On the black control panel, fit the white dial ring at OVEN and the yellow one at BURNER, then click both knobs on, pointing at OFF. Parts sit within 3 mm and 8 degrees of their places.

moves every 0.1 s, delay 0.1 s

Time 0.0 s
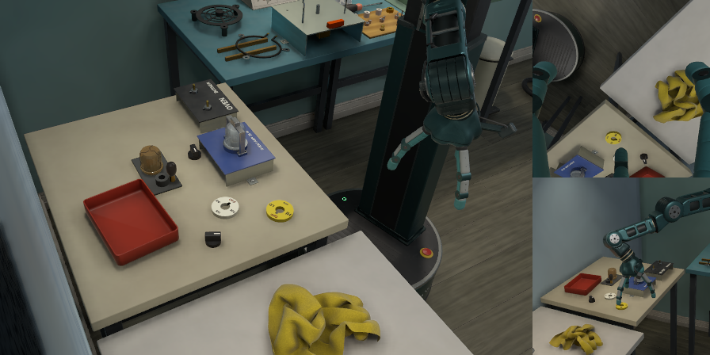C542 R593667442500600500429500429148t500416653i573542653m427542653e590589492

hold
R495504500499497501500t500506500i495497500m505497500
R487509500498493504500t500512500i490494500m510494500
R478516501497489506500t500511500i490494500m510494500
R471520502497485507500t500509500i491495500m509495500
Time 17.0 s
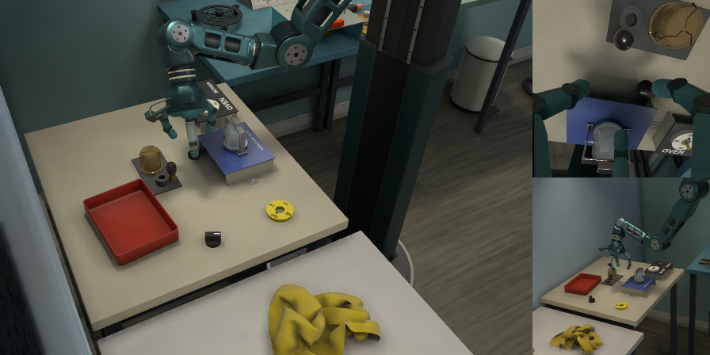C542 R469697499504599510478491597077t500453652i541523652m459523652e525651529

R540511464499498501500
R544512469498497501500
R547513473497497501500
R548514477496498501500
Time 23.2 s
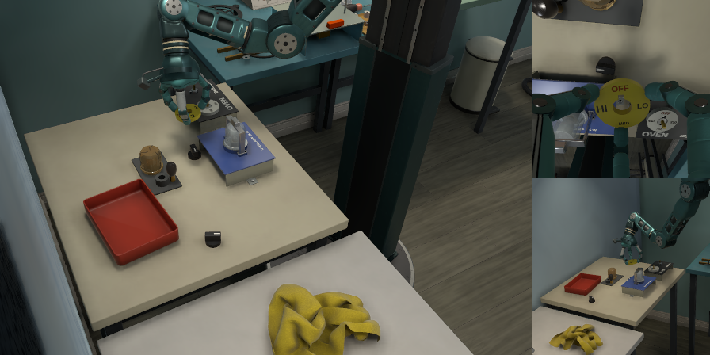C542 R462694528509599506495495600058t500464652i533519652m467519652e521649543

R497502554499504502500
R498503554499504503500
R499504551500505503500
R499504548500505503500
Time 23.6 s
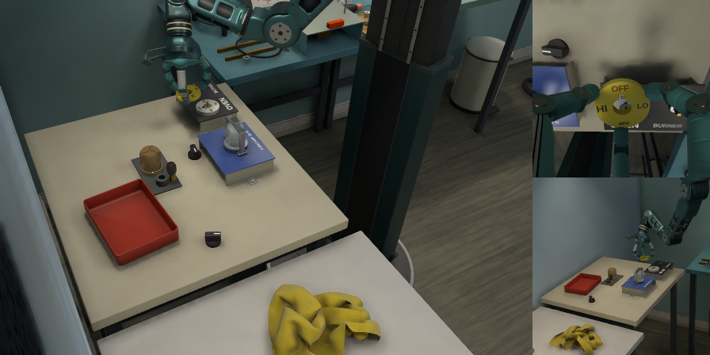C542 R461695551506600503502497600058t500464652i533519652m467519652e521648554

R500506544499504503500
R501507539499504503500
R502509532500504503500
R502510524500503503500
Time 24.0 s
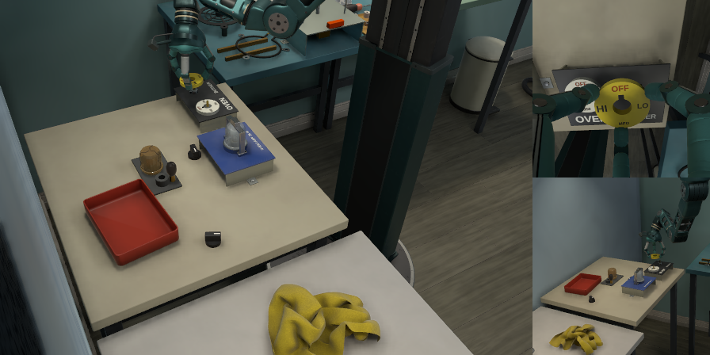C542 R461697570502600501508499600058t500464652i533519652m467519652e522647563

R502507513
hold
R500500500
hold
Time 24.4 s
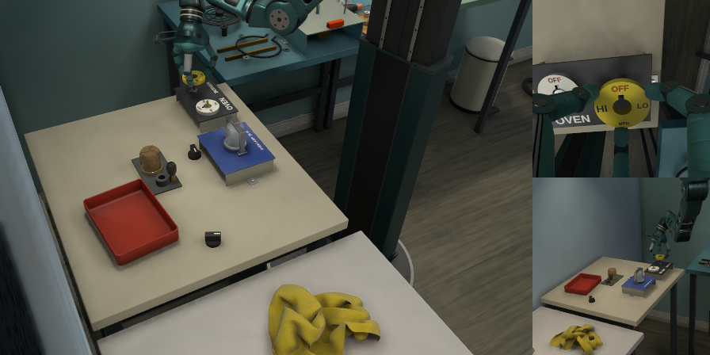C542 R461700577499600500511500599058t500464652i533519652m467519652e523647566

R500501500
R500504500
R500509500
R500513500
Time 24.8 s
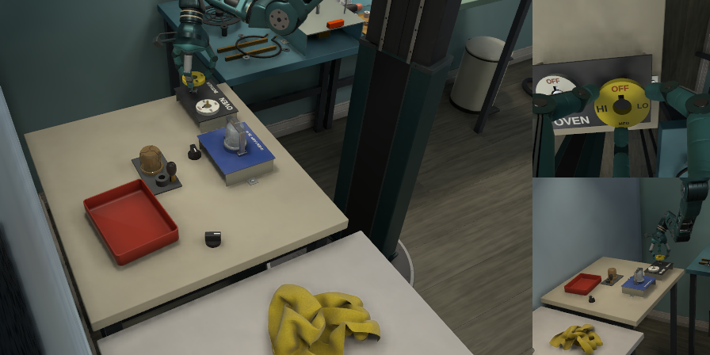C542 R461701577500600501511499599058t500464652i533519652m467519652e523647566

R500515500
R500513500
R500510500
R500507500
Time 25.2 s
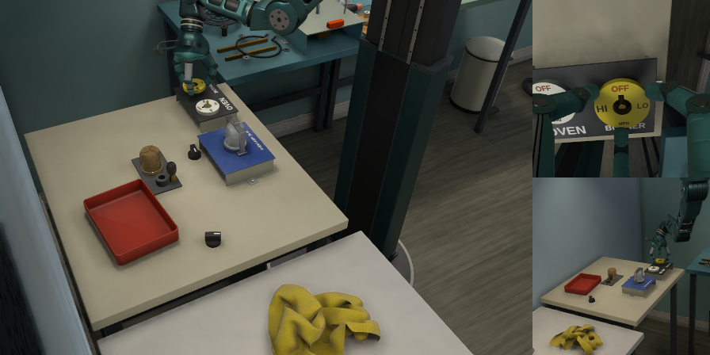C542 R461707577500600501511499599058t500464652i533519652m467519652e523647566

R500507500
R500507499
R500506500
R500504500
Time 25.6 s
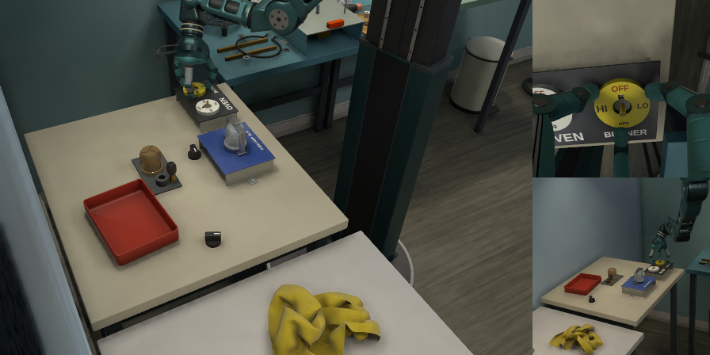C542 R461710577500600501511499599058t500464652i533519652m467519652e523647566

hold
R500501500499500500500
hold
hold
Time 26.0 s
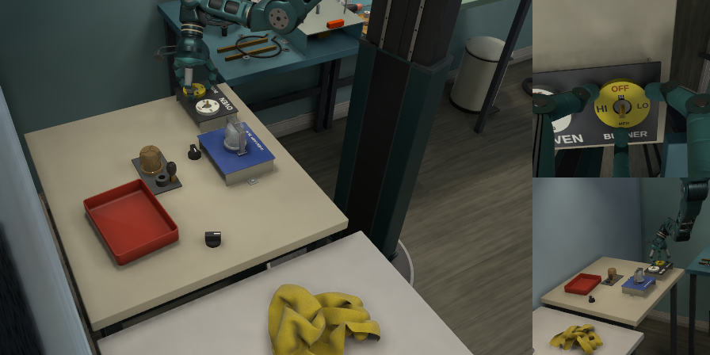C542 R461711577500600500511500599058t500464652i533519652m467519652e522646566

R500500499t500505498i493496498m507497498
R500499499t500502500i498499500m503499500
Rt500499500i501500500m499500500
Rt500499500i501501500
Rt500498500i502501500m499501500
Rt500498500i502501500m498501500
Rt500494500i504503500m495503500
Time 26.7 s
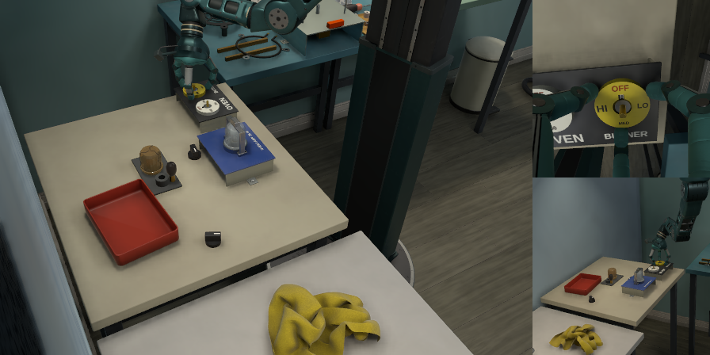C542 R461710577500600500511500599062t500462652i535520652m465520652e522647566

Rt500493500
hold
hold
hold
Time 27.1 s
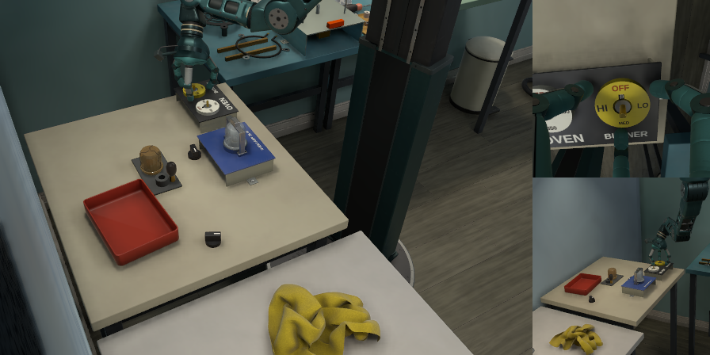C542 R461710577500600500511500599073t500455652i539522652m461523652e522647566

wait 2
R500497500t500498500i502501500m498501500
R500492500
R500487500
R500483499
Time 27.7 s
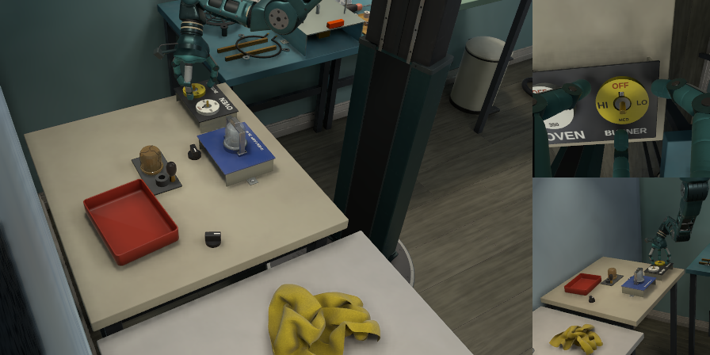C542 R461708577500600500511500599077t500453652i540523652m459523652e523647566

R499483490501498499500
R498484480501496498500
R497487470501494497500
R496490463501492497500
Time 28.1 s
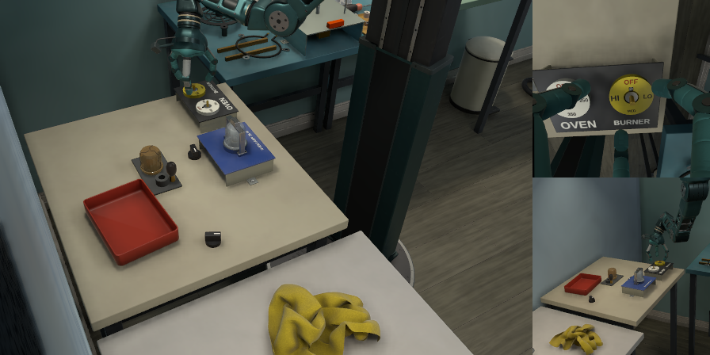C542 R461701571501600501507499600077t500453652i540523652m459524652e522647564

R497493458501490498500
R498495456501490498500
R501500454500489498500
R503503453499488500500
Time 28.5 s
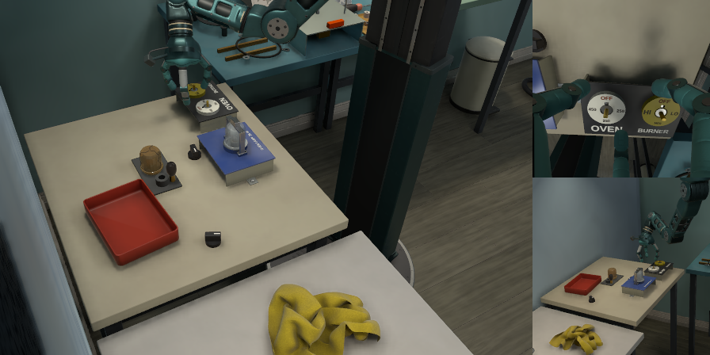C542 R459699553505600503493497600077t500453652i541523652m459524652e520647556

R505507454498488501500
R506510456498488501500
R508513460498488501500
R508513466498489502500
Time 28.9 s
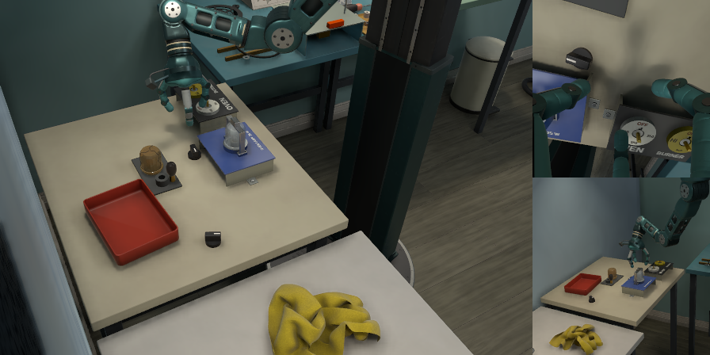C542 R461702534503600502475499597077t500453652i541523652m459524652e521649547

R508513472498490502500
R507512478498492502500
R505507488499495501500
R502503496
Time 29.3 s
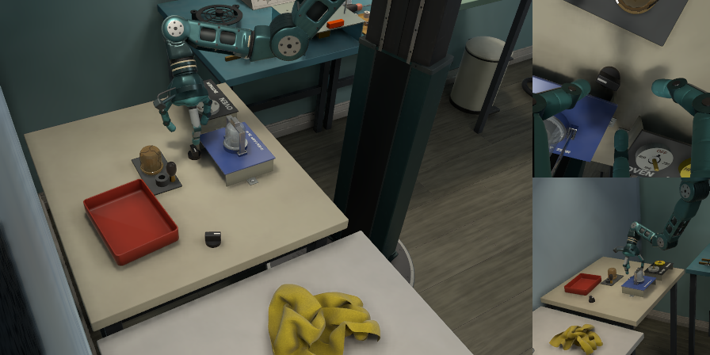C542 R465707523500600500462500593077t500453652i541523652m459524652e523651542

hold
hold
R499505501500496500500
R499511501500493501500
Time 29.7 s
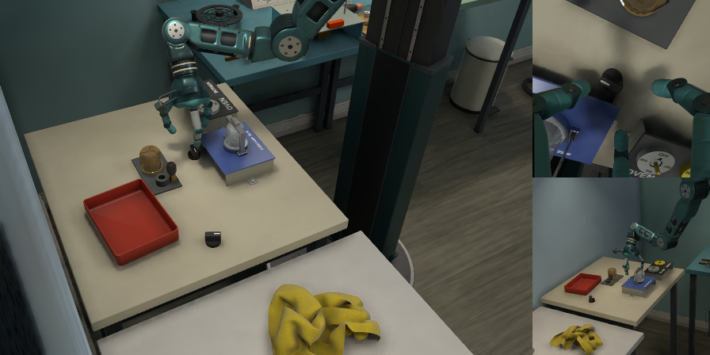C542 R465708523500600500460500591077t500453652i541523652m459524652e523651542

R499515500500494500500
R499517500500498500500
R499517500
R500516500
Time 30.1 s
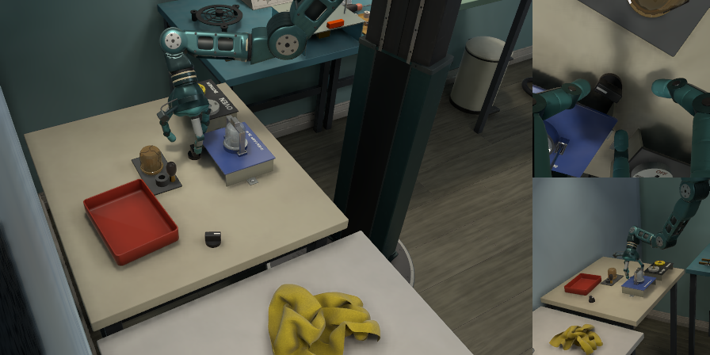C542 R464714523500600500455500589077t500453652i541523652m459524652e522650541

R500513500
R501510500
R501506500
R500502500
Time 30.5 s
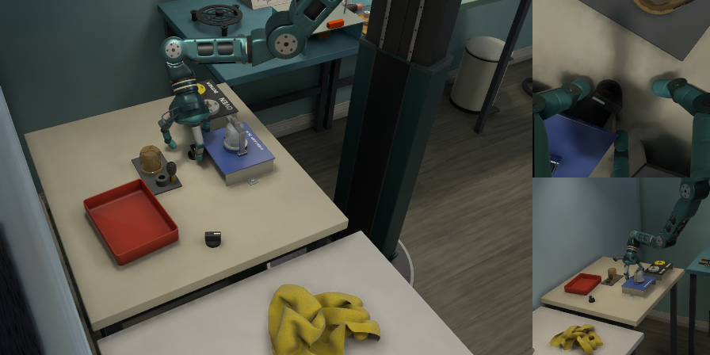C542 R464720523500600500455500589077t500453652i541523652m459524652e521650541

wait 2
Rt500503500i498499500m502499500
Rt500508500i493496500m507496500
Rt500512500i490494500m510494500
Rt500512500i490494500m510494500
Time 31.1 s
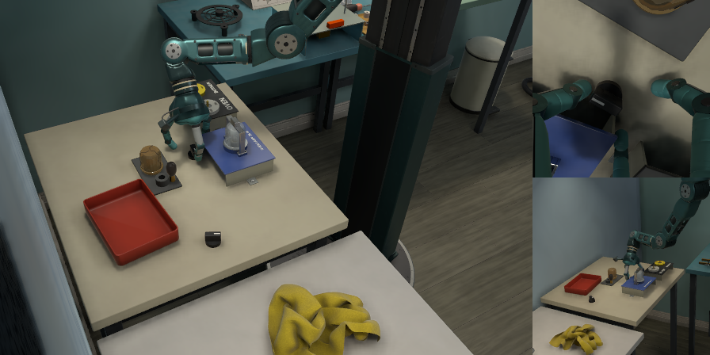C542 R464720523500600500455500589073t500456652i539522652m461523652e521649541

Rt500512500i490494500m510494500
Rt500501500i499499500m501499500
Rt500505499i493496498m507496498
Rt500502500i498499500m502499500
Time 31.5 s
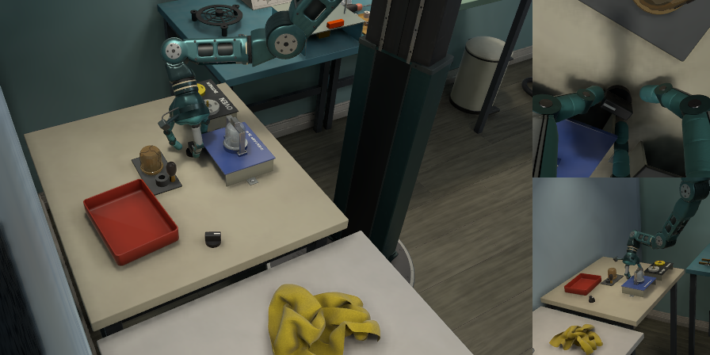C542 R464720523500600500455500589047t500469652i528516652m472516652e521649541

Rt500504500i496498500m504498500
Rt500503501i498499501m503499501
Rt500504499i495497499m505497499
Rt500510496i487493495m512493495
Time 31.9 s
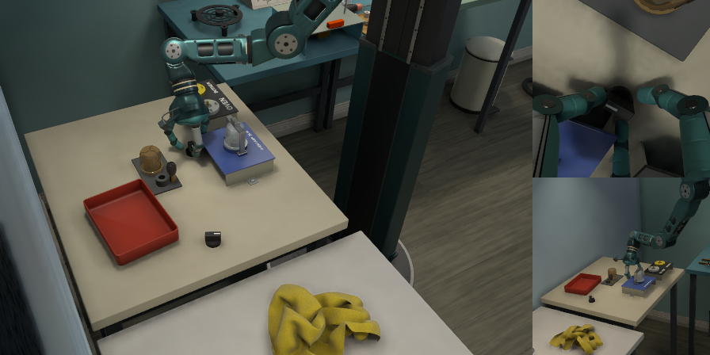C542 R464720523500600500455500589040t500472652i525514652m475514652e521649541

Rt500501500i499500500m501500500
R500500501t500497501
Rm495503503
R500500501
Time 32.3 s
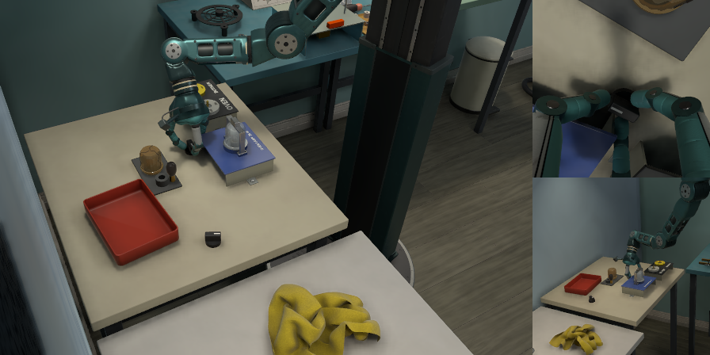C542 R464720523500600500455500589031t500476652i520512651m479512651e521649541

R499500502
hold
R499500502
R499500502m500500499
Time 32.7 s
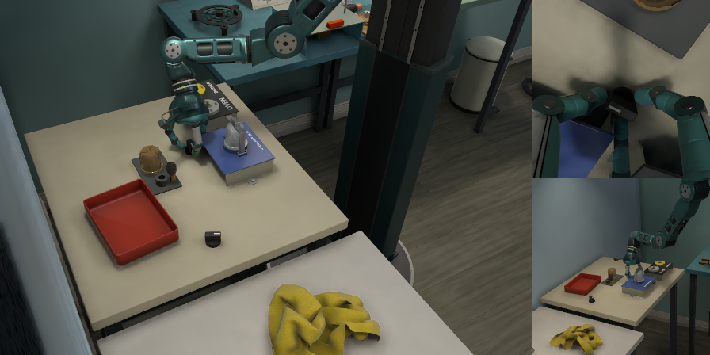C542 R464720524500600500455500589037t500473652i523513652m477514653e521649542

R499499502
hold
R499498501
R499498502
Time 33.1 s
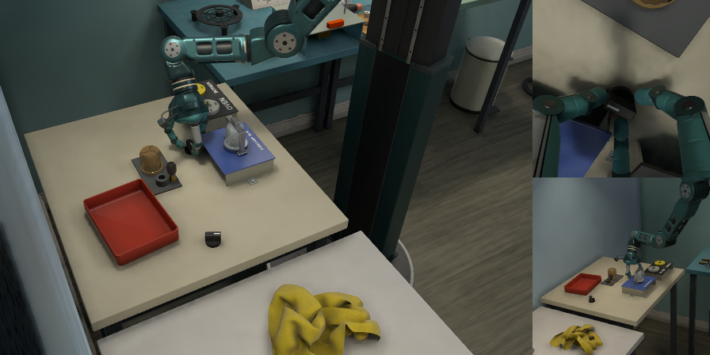C542 R464720524500600500455500589037t500473652i523513652m477513652e521649542

R499497502
hold
R500498500
R500498500
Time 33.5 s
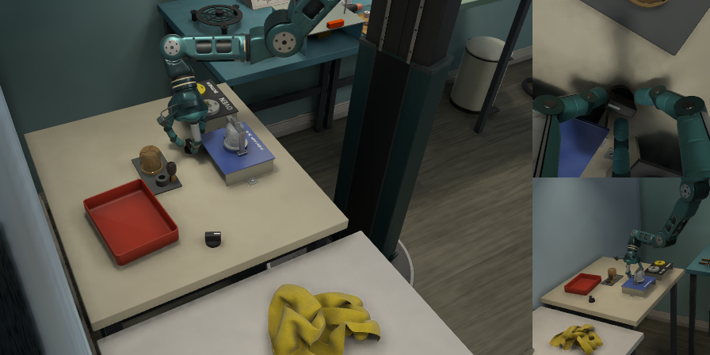C542 R463719525500600500455500589037t500473652i523513652m477513652e520649542

hold
hold
hold
Rt500504500i496498500m503498500
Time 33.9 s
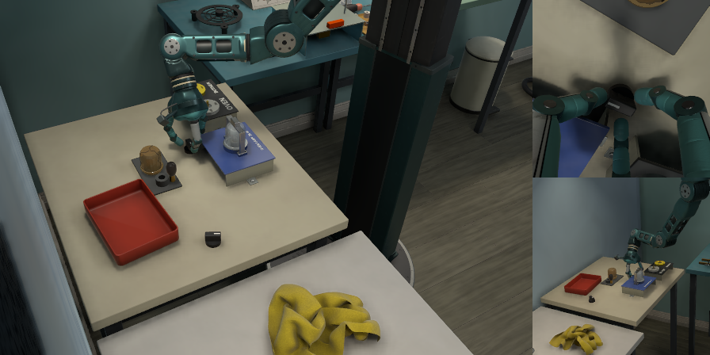C542 R463718525500600500455500589037t500473652i523513652m477513652e521649542

hold
Rt500504500m503498500
Rt500504500i496498500m504498500
Rt500504500i496498500
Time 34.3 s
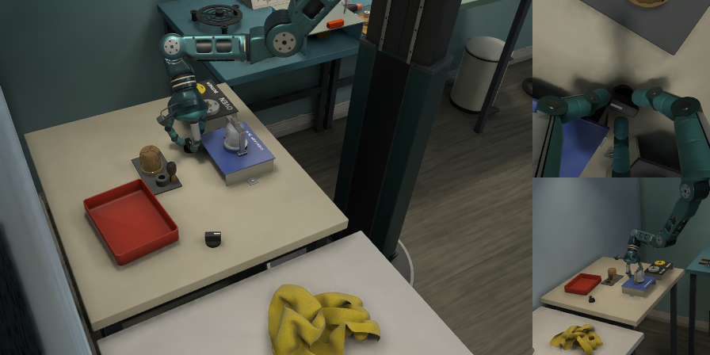C542 R463718525500600500455500589029t500477652i519511652m480512652e521649542

Rt500504500i496498500m504498500
Rt500504500i496498500m504498500
Rt500504500i496498500m504498500
Rt500504500i496498500m504498500
